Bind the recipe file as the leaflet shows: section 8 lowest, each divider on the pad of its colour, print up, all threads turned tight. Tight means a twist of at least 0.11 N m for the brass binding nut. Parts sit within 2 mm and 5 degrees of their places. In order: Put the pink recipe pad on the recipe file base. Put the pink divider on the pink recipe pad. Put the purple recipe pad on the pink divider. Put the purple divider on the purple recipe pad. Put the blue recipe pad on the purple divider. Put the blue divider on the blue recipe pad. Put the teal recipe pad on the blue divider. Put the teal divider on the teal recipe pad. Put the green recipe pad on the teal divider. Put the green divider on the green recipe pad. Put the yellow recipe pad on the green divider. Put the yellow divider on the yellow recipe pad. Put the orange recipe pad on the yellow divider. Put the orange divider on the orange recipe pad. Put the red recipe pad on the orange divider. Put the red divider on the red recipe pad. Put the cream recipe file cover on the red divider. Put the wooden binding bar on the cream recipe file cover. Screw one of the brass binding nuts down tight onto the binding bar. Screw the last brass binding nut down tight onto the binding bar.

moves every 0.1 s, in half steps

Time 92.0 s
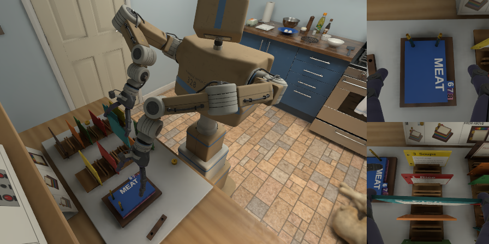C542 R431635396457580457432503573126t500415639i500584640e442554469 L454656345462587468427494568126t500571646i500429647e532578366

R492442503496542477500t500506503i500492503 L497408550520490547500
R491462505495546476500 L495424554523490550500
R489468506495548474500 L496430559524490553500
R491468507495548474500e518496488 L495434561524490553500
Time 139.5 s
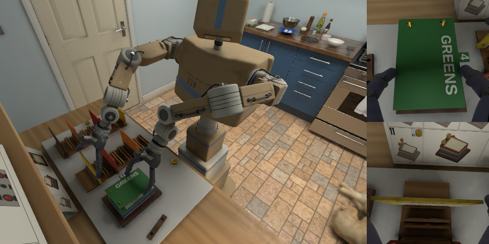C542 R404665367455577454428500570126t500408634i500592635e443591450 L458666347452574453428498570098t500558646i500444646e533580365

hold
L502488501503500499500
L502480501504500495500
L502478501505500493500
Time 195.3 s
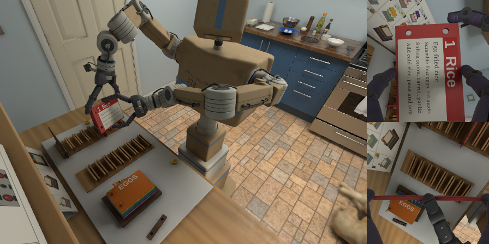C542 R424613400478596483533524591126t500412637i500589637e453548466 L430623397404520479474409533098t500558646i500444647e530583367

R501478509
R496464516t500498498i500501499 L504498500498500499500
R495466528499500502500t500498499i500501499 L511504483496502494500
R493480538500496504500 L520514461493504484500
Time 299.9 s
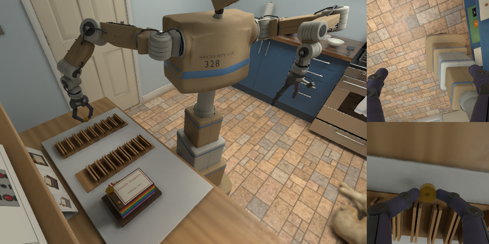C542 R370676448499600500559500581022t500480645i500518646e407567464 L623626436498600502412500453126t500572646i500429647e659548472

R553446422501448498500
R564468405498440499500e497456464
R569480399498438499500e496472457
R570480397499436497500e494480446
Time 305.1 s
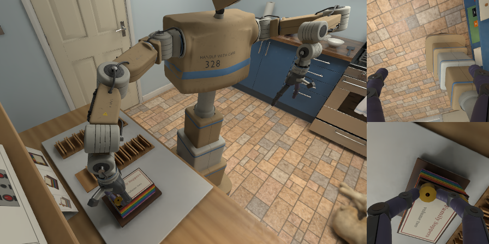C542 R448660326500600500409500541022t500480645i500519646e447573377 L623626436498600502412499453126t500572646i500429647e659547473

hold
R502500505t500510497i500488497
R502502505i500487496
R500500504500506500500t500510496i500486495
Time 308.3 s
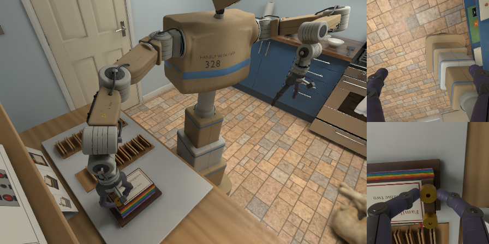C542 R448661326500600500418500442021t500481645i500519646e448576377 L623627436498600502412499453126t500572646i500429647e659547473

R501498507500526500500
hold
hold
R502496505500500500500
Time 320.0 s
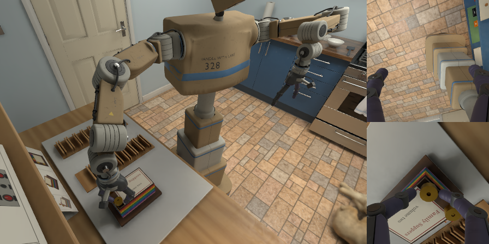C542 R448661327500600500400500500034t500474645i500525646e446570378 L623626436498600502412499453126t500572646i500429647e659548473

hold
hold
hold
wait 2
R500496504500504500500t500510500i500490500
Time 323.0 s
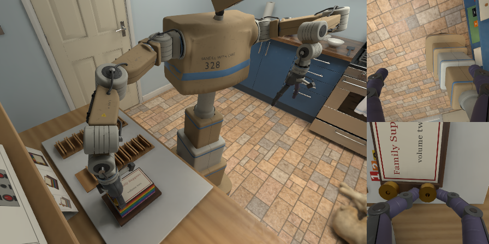C542 R447662327500600500561500421021t500481645i500518646e446575378 L623626436498600502412499453126t500572646i500429647e659548473

R505496509500612500500e512502492
R505496509500612500500e512502498
R506496507500610500500e511504494
R506496507498612499500e505502498
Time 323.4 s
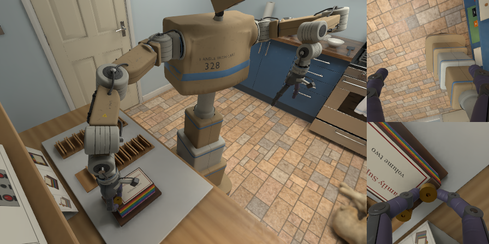C542 R447662327499600501484500401021t500482645i500519646e446575378 L623627436498600502412499453126t500572646i500429647e659548473

R506496507498610499500e506506496
R506496507499596497500e510506496
R504496506500576500500e512508496
R505496504500546500500
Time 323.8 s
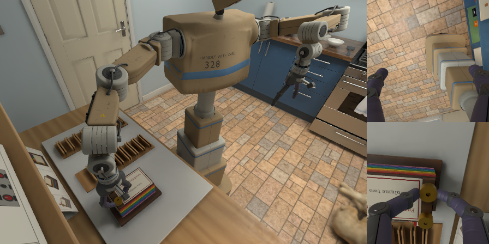C542 R447662327500600500428500431021t500482645i500519646e447576378 L623627436498600502412500453126t500572646i500429647e659547473

hold
hold
hold
R504496506500496500500t500507498i500488496
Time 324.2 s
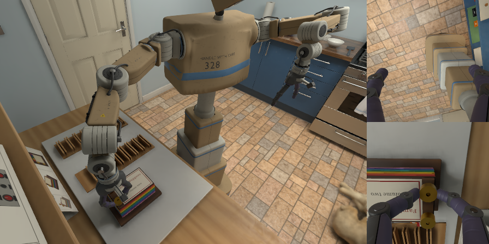C542 R447662327500600500426500433021t500482645i500519646e447576378 L623626436498600502412499453126t500572646i500429647e659548473

R504496506500492500500t500502499i500496499
R504496506500484500500t500499500i500501500
R502496505500476500500t500497500i500503500
R502496505500464500500t500495500i500503500
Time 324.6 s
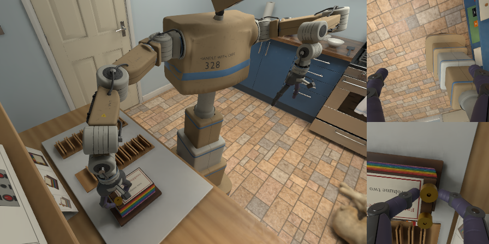C542 R447662327500600501436500423026t500479645i500522647e447576378 L623627436498600502412499453126t500572646i500429647e659548473

R500496504498448499500t500496500
R500496504501424498500
R500496506500402500500i500501500
R502496505500388500500t500499500i500501500
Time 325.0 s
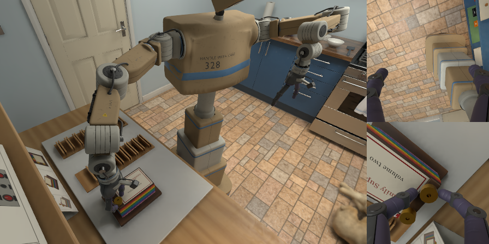C542 R447662327500600500491500400031t500476645i500524647e446575378 L623626436498600502412499453126t500572646i500429647e659548473

R500496504500388500500
R500496504500386500500t500499501i500501500
R500496504500386500500t500499501e506484496
R502496505500388500500
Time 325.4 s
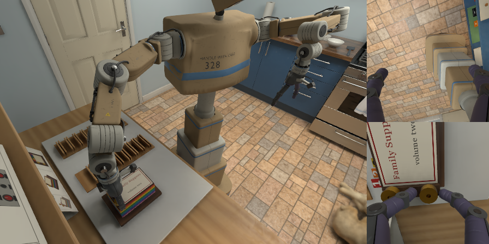C542 R447662327500600500568500427033t500475646i500525647e446572378 L623626436498600502412499453126t500572646i500429647e659548473

R502494505500390500500
R500496504500388500500e506502496
R500496504500386500500
R500496504500388500500
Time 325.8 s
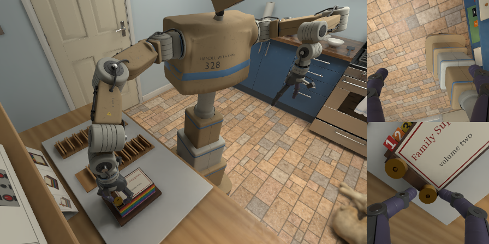C542 R447662327500600500600500501034t500475646i500525647e446571378 L623626436498600502412499453126t500572646i500429647e659548473

R502496505500388500500e507506499
R502496505500390500500
R500496504500390500500
R500496504500388500500e507502494
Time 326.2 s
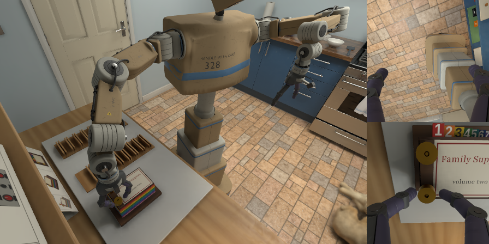C542 R447662327500600500567500574034t500475646i500525647e445570378 L623626436498600502412499453126t500572646i500429647e659548473

R500496504500388500500
R500496504500388500500e510506497
R503496503500386500500
R500496504500386500500e509504495
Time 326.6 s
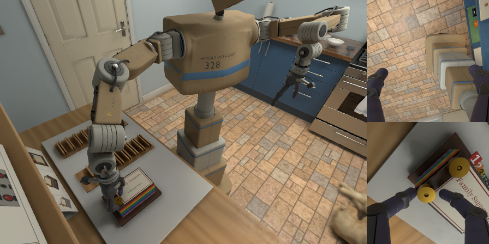C542 R447662327500600500491500600034t500475646i500525647e446571378 L623626436498600502412499453126t500572646i500429647e659548473

R500496504498386499500
R500496504498386499500e503504499
R502496505500386500500
R500496504500388500500e510506496
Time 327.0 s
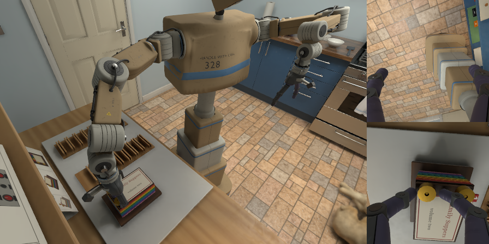C542 R447662327500600500420500560034t500475646i500525647e446570378 L623626436498600502412499453126t500572646i500429647e659548473

R503496503500392500500
R500496504500408500500
R500496504500428500500
R502496505500458500500
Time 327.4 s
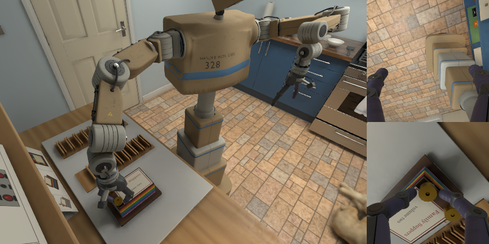C542 R447662327500600501400500503034t500475646i500525647e446570378 L623626436498600502412499453126t500572646i500429647e659548473

hold
hold
hold
R500496504498504499500t500506500i500489500
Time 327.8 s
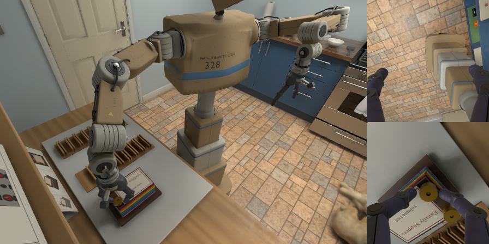C542 R447662327500600501400500501033t500475646i500525647e446569378 L623626436498600502412499453126t500572646i500429647e659548473

R500496504498508499500
R500496504500514500500t500506500i500495500
R502496505500522500500i500500499
R502496505500536500500t500505498i500492497
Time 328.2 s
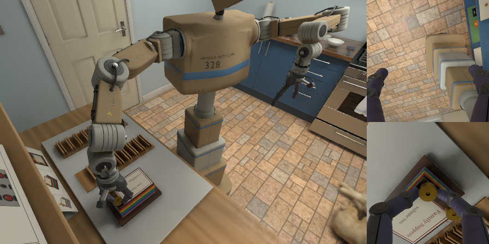C542 R447662327500600500401500514024t500480647i500520647e446570378 L623626436498600502412499453126t500572646i500429647e659548473

R500496504500552500500t500508497i500485495
R500496504500578500500t500511496i500480493
R500496504499600502500t500511496
R500496504499608502500
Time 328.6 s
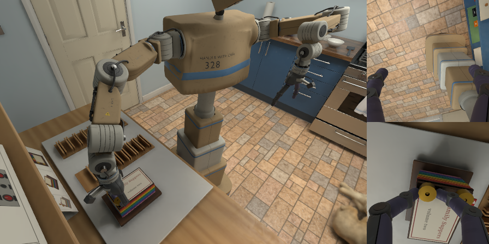C542 R447662327500600500426500568021t500480646i500518647e445572378 L623626436498600502412499453126t500572646i500429647e659548473

R500496504500614500500
R500496504500614500500
R500496506500614500500
R500496506500612500500
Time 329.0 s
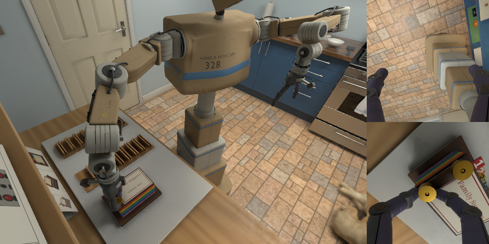C542 R448662327501600500501500600021t500480646i500517647e445574378 L623627436498600502412499453126t500572646i500429647e659548473

R500496506500612500500
R500496506501612503500e511502494
R499496508501612503500
R499496508500612500500e508500497
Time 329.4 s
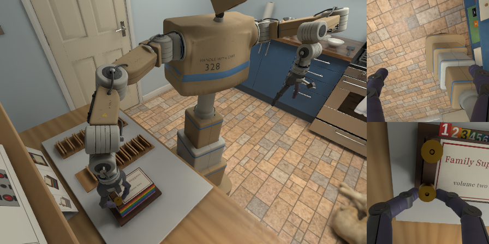C542 R447662327500600500574500567021t500480646i500517647e445576378 L623626436498600502412499453126t500572646i500429647e659549473

R499496508500612500500e512500496
R501496509500614500500e509496495
R503496510500612500500e507502494
R503496510500610500500e509504495
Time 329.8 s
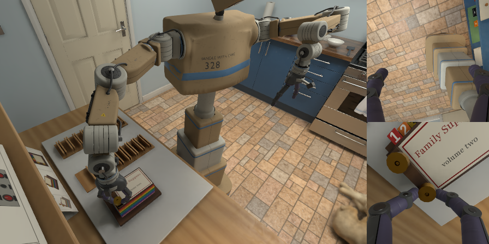C542 R447662327500600500599500490021t500480646i500517647e445575378 L623627436498600502412500453126t500572646i500429647e659548473

R503496510500614500500e510504496
R504496510500612500500e509502495
R504496510501614498500e509502493
R505496509501612498500e514504493
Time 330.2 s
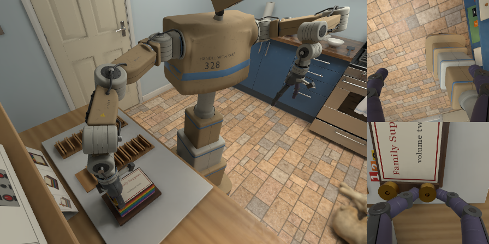C542 R446662327500600500560500420021t500480646i500518647e445575378 L623627436498600502412500453126t500572646i500429647e659548473

R505496509500612500500e511502494
R507496509500614500500e509502495
R508496507500612500500e513504495
R508496507500614500500e513504495
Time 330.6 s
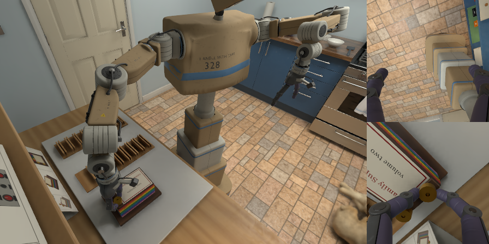C542 R446662327499600500481500402021t500481646i500518647e446575378 L623626436498600502412499453126t500572646i500429647e659548473

R508496507500608500500e512504496
R506496507499592497500e506506496
R507496505499570497500e507506492
R507496505500540500500
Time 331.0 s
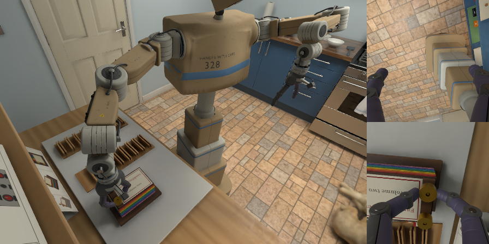C542 R447662327500600500428500431021t500481646i500518647e446576378 L623627436498600502412499453126t500572646i500429647e659548473

hold
hold
hold
R502496505500500500500
hold
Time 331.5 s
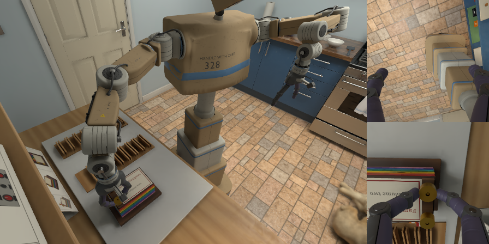C542 R446662327499600501425500434021t500481646i500518647e446576378 L623626436498600502412499453126t500572646i500429647e659548473

R502496505
hold
Rt500509497i500485495
R505496504498496499500t500504499i500494498
R507496505498492499500t500499500i500501500
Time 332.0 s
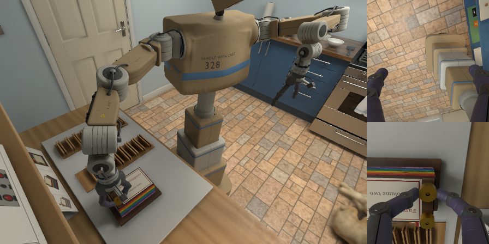C542 R447662327499600500426500432021t500481646i500519647e446576378 L623626436498600502412499453126t500572646i500429647e659548473

R507496505501484498500t500497500i500503500
R505496504501478498500t500495500i500504500
R502496505500466500500t500494500i500505499
R500496504500452500500t500496500
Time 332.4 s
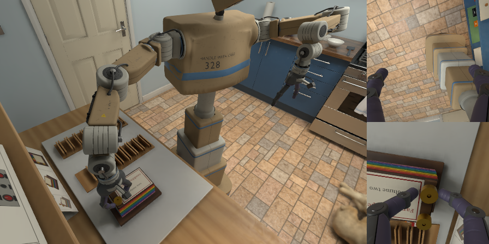C542 R447662327500600501438501421031t500476646i500524647e446576378 L623627436498600502412499453126t500572646i500429647e659548473

R500496506500428500500i500502500
R500496506500404500500
R500496504500390500500
R500496504500386500500i500499500
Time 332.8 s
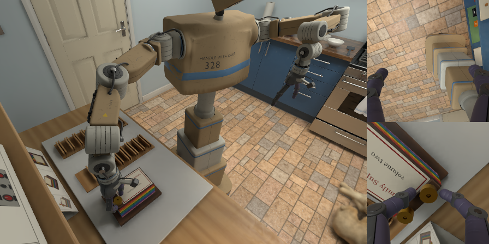C542 R447662327500600501499501400035t500474646i500526647e446574378 L623626436498600502412499453126t500572646i500429647e659548473

R502496505500388500500
R502496505500386500500e505484498
R500496504500386500500
R500496504500386500500
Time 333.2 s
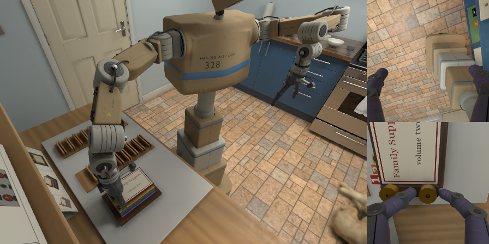C542 R447662327499600500573501432034t500474646i500525647e446571378 L623626436498600502412499453126t500572646i500429647e659548473

R500496504500390500500e505500498
R502496505501386498500
R500496504500390500500e503506497
R502496505500388500500
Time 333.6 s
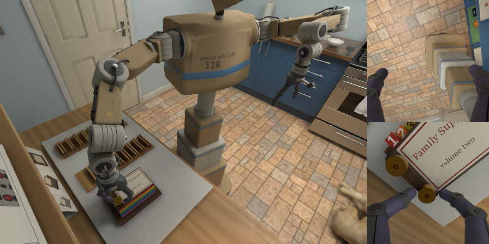C542 R447662327500600500600500507034t500474646i500525647e445571378 L623626436498600502412499453126t500572646i500429647e659548473

R500496506500386500500
R501494503500388500500e509502495
R500496504500390500500
R502498505500386500500e506508496
